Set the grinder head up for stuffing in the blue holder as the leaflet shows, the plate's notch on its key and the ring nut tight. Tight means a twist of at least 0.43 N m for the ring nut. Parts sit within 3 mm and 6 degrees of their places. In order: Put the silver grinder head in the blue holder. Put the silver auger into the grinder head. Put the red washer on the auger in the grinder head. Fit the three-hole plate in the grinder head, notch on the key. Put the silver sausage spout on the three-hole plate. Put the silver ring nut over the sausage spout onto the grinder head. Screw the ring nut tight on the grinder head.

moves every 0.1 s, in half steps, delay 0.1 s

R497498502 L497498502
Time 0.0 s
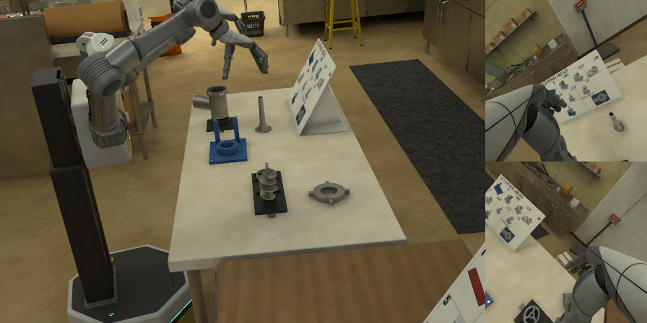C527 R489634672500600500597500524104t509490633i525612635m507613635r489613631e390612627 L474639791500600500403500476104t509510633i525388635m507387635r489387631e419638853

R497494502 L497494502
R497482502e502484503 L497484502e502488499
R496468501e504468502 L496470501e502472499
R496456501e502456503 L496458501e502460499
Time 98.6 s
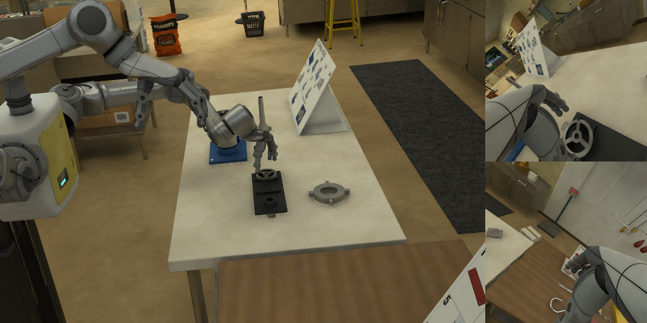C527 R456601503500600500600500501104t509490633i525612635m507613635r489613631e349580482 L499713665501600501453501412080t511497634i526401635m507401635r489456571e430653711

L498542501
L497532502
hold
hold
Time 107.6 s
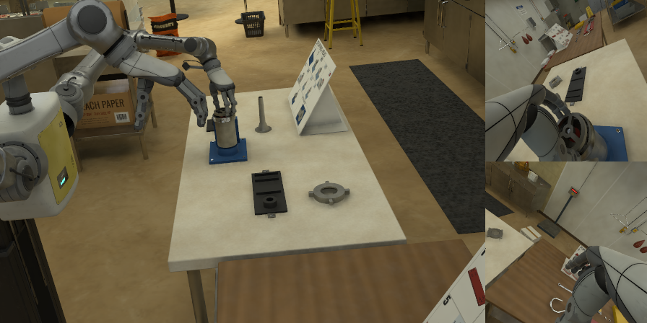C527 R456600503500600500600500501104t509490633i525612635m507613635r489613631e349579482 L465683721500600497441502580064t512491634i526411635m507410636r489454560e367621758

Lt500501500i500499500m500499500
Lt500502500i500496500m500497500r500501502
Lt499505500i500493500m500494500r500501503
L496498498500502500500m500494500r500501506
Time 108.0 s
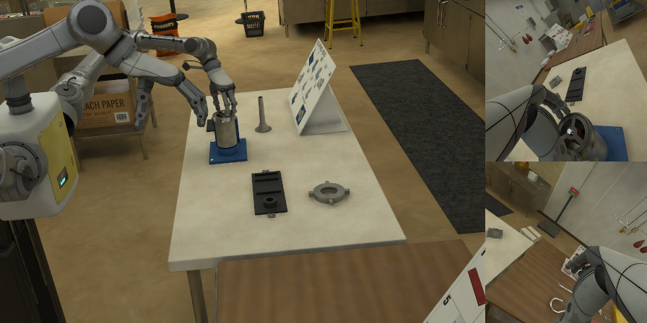C527 R456600503500600500600500501104t509490633i525612635m507613635r489613631e349579482 L465683721500600497441502580067t512492634i526409635m507408635r489454560e368621758

L496488498r500501506
L497470500t500501500r500501506
L497456500r500501505
L497454500r500501504
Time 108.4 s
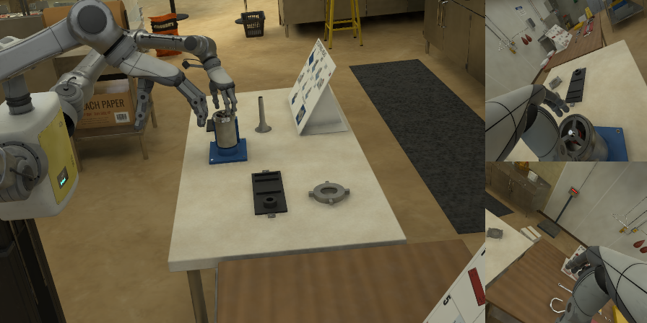C527 R456600504500600500600500501104t509490633i525612635m507613635r489613631e349579482 L465680720500600497441502581077t511496634i526403635m507402635r489456567e367621757

L497466500
L499482498
hold
hold
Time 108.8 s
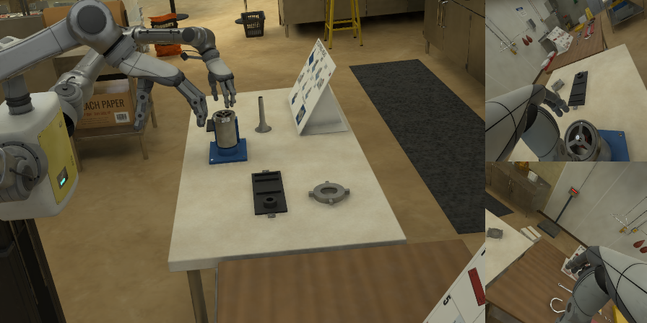C527 R456600503500600500600500501104t509490633i525612635m507613635r489613631e349579482 L465674720500600497441502581077t511496634i526403635m507402635r489457571e367620757

hold
L508482514500490500500t500498500i499503500m500503500
L519468533500480500500t501494500i499507500m500507500
L537480557503476500500t501491500i500510500m500510500
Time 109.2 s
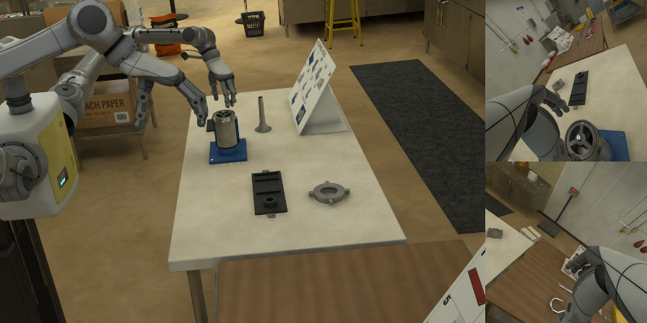C527 R456600503500600500600500501104t509490633i525612635m507613635r489613631e349579482 L466673722500600497439502579077t511496634i526404635m507403635r489457571e367619757

L552502578503472500500t502489500i500511500m500511500
L560514590502472499500t502490500i500511500m500511500
L563516593502472499500t502490500i500505500m500505500
L561516594503470500500t500497500i500504500m500505500e554516486
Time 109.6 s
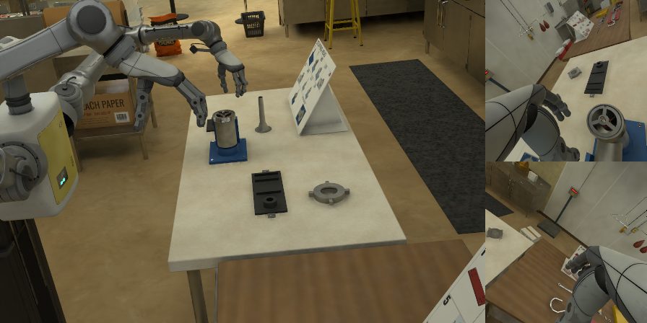C527 R456600503500600500600500501104t509490633i525612635m507613635r489613631e349579482 L476671737500600498425501566052t513485634i525416635m507415636r489457571e372621756

L560516593504470499500t500497500e559514482
L561514591503470498500i500502500e564516476
L560518590503470498500t500493499i500504499m500504499r500500499e573524472
L556528580504470499500t500498500i501500500m499500500r500500501
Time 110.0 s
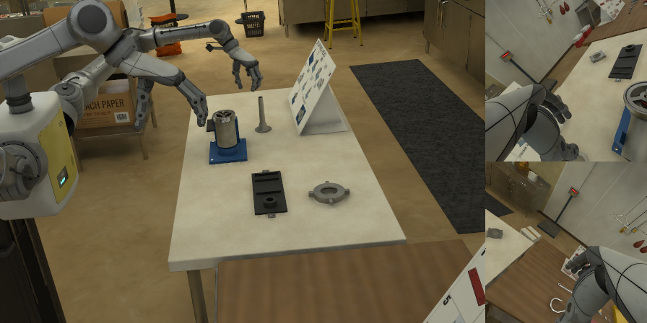C527 R456600503500600500600500501104t509490633i525612635m507613635r489613631e349579482 L489675757499600498413500549043t514480634i525420635m507420636r489457571e384625753

L545542566504470499500i500499500m500499500
L528546542504476499500r500500501
L509540519504484499500t500501500
L498522504503492498500
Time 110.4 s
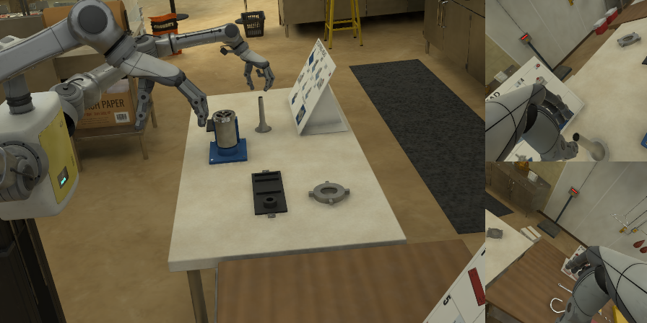C527 R456600504500600500600500501104t509490633i525612635m507613635r489613631e349579482 L499683771499600499405499530041t514477634i526420635m507420635r489457572e396631747

hold
hold
hold
L500518497
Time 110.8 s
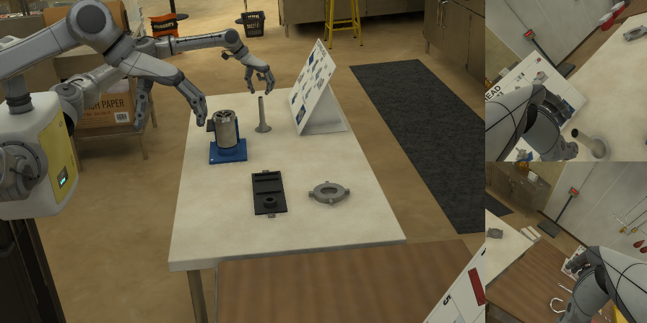C527 R455600504500600500600500501104t509490633i525612635m507613635r489613631e349579482 L499686772500600500404500527041t514478634i526420635m507420635r489457572e395632748

L500534497
L498544497
L498544497
L496544498
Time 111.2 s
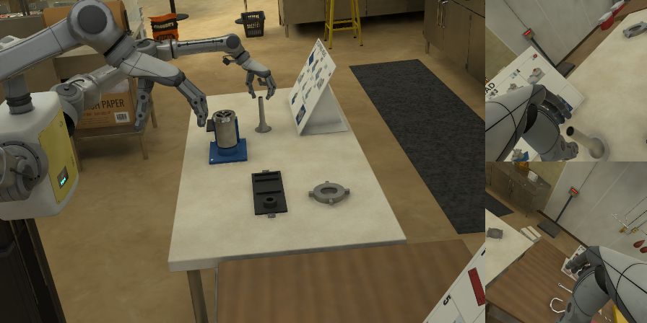C527 R456600504500600500600500501104t509490633i525612635m507613635r489613631e349579482 L500693772500600500404500527042t514478634i526420635m507420635r489457572e395635748

L498538497
L498532497
L499526498
L497512500
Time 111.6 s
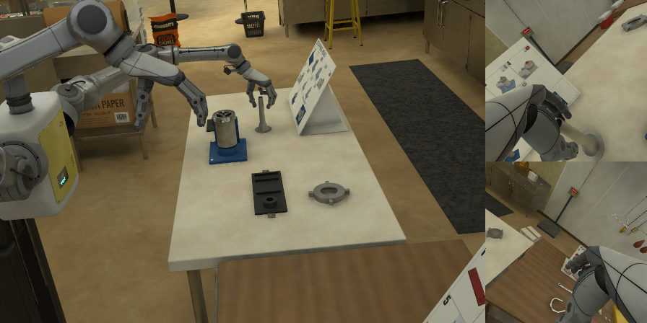C527 R456600504500600500600500501104t509490633i525612635m507613635r489613631e349579482 L500702772500600500404500527042t514478634i526420635m507420635r489457572e396639749

L496502498
hold
hold
hold
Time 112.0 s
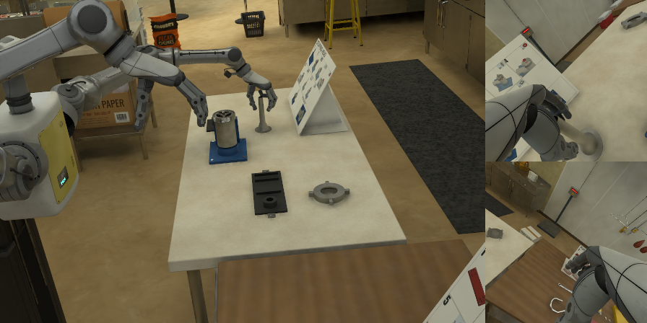C527 R456600504500600500600500501104t509490633i525612635m507613635r489613631e349579482 L500704772500600500404500527042t514478634i526420635m507420635r489457572e396640749

hold
Le508496494
hold
hold
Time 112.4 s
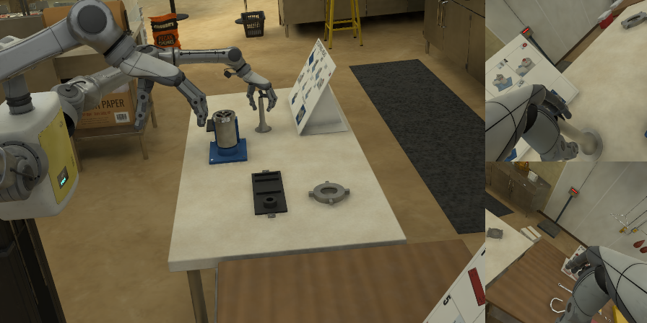C527 R456600504500600500600500501104t509490633i525612635m507613635r489613631e349579482 L500704772500600500404500527042t514478634i526420635m507420635r489457572e396640748

hold
L497496500t500498500i500501500m500502500
Lt501495500i500505500m500505500
hold
Lt501496500i500505500m500505500
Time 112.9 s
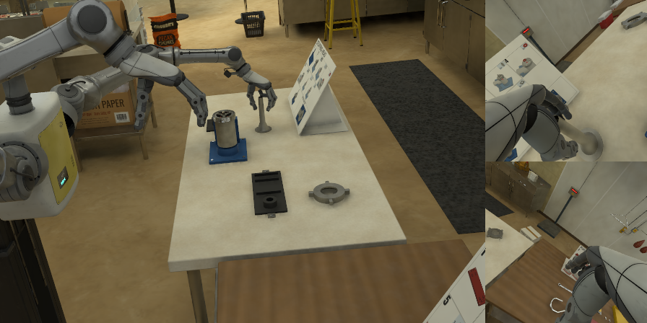C527 R456600504500600500600500501104t509490633i525612635m507613635r489613631e349579482 L500703772500600500404500527036t514475634i526423635m507423635r489457572e396639748

Lt501497500i500505500m500505500
Lt501497500i500505500m500505500
Lt501497500i500505500m500505500
Lt501497500i500505500m500505500
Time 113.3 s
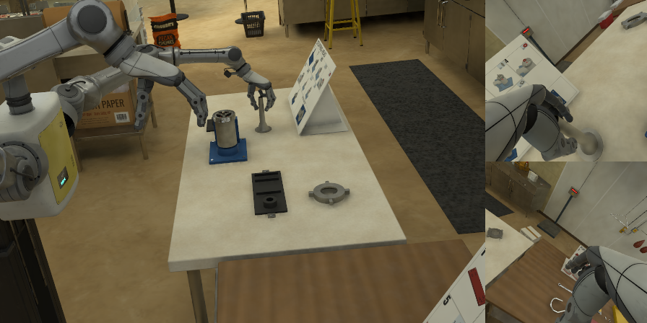C527 R456600504500600500600500501104t509490633i525612635m507613635r489613631e349579482 L500703772500600500404500527026t515471634i526429635m507429635r489457572e396639748

Lt501497500i500505500m500505500
Lt501496500i500505500m500505500
Li500505500m500505500
Lt500501500i500505500m500505500
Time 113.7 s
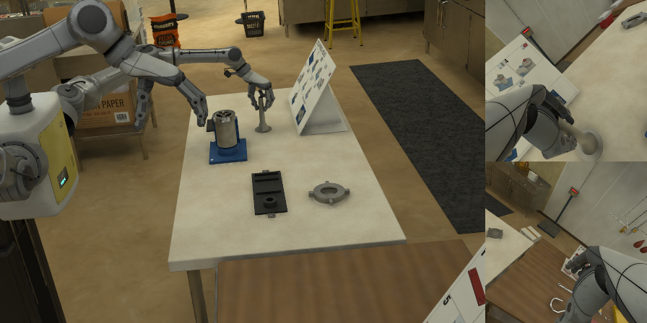C527 R456600504500600500600500501104t509490633i525612635m507613635r489613631e349579482 L500703772500600500404500527016t516468634i526435635m507435635r489457572e396639748

Li500501500m500506500
Lt500496499i499502499m500501499r500500499
Lt501489498i499502499m499501499r500500497
Lt501489498i499503499
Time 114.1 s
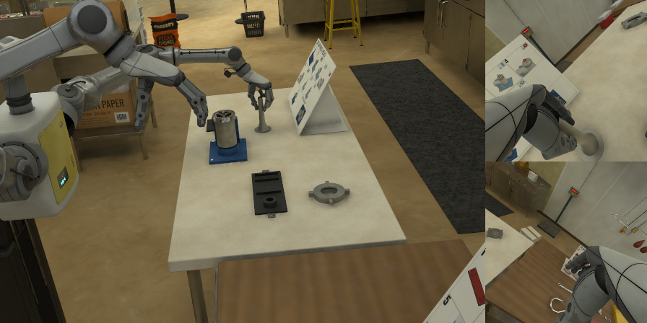C527 R456600503500600500600500501104t509490633i525612635m507613635r489613631e349579482 L500703772500600500404500527015t515469634i525437635m507439636r489457571e396639748

Lt501491498m500502499r500500497
L498494497t501492498i499506498m500503498r500500497
L498476497t500492498r500500497
L498458497t500492498i499507498r500500497
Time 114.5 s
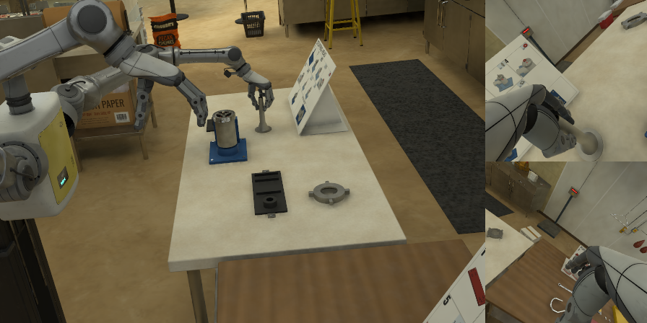C527 R456600504500600500600500501104t509490633i525612635m507613635r489613631e349579482 L500703772500600500404500527013t516466634i525436636m507439635r489457567e396639748

L496452498t500491498r500500497
L498458497t500490498r500499497
L498474497t500489497i499507497m500503499r500499497
Lt500489497i499508497r500499497
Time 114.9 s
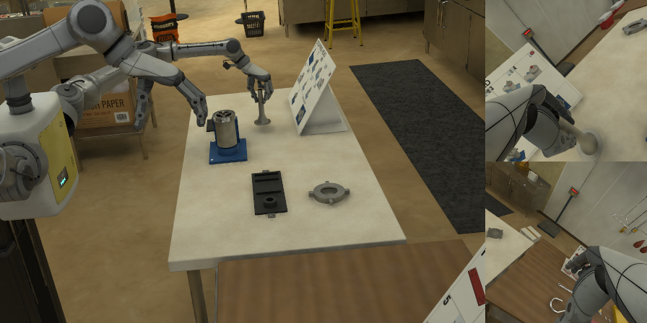C527 R455600504500600500600500501104t509490633i525612635m507613635r489613631e349580482 L500695772500600500404500527012t516466634i526436636m507439634r489456564e395636749

Lt500489496r500499498
Lt500489497
L496492495t500489497r500498499
L486478481502502499500t500489497
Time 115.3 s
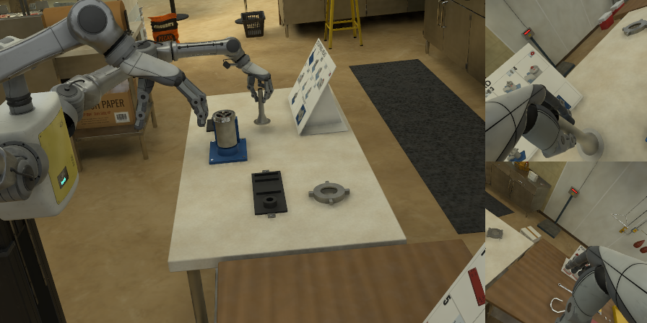C527 R456600504500600500600500501104t509490633i525612635m507613635r489613631e349579482 L500695772500600500404500527012t516466634i526437635m507439635r489455561e395635749

L474460464502504499500t500489497
L461440449500506500500t500489497
L455430438t500489497
L453426432498506501500t500489497e448452513
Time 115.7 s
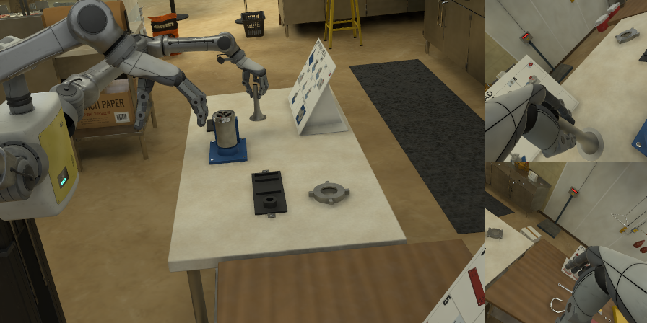C527 R456600504500600500600500501104t509490633i525612635m507613635r489613631e349580482 L494686764500600501404500530012t516466634i526437635m507439635r489453560e387630752

L452424431498506501500t500489497
L452424431498506501500t500489497
L452426431498506501500t500489497
L451426429498506501500t500489497
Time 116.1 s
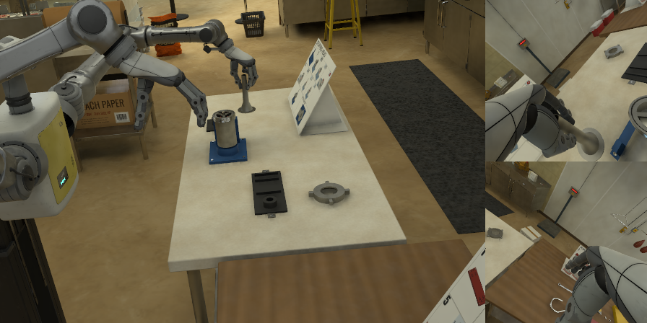C527 R456600503500600500600500501104t509490633i525612635m507613635r489613631e349579482 L485670749500600501406500533012t516466634i526437635m507439635r489453560e375621755

L448430429500506503500t500489497
L446438423500508503500t500489497
L444448420498508501500t500489497m500502500
L444464420498506501500t500489497
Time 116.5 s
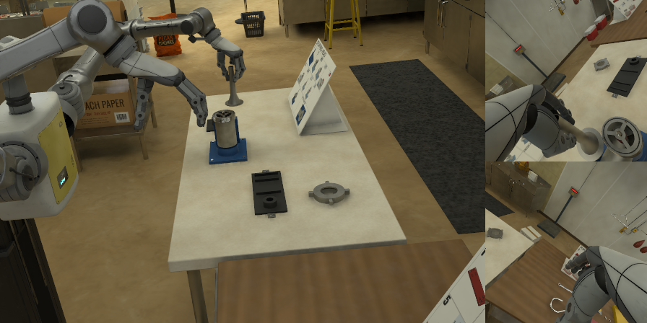C527 R456600504500600500600500501104t509490633i525612635m507613635r489613631e349579482 L474657734500600501407499538012t516466634i526437635m507439635r489453560e366616756

L450480428498506501500t500489497
L466506453t500489497m500503499
L484522477498504501500t500489497
L494520492t500489497
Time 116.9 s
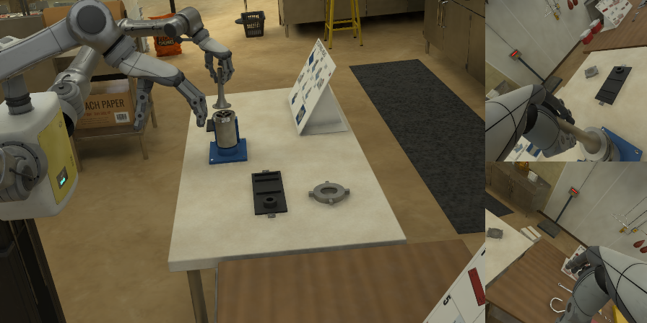C527 R455600503500600500600500501104t509490633i525612635m507613635r489613631e349579482 L466656721500600502409500540012t516466634i526437635m507439635r489453560e360614757

L499506498t500489497
Lt500489497
Lt500489497
Lt500489497m500502499
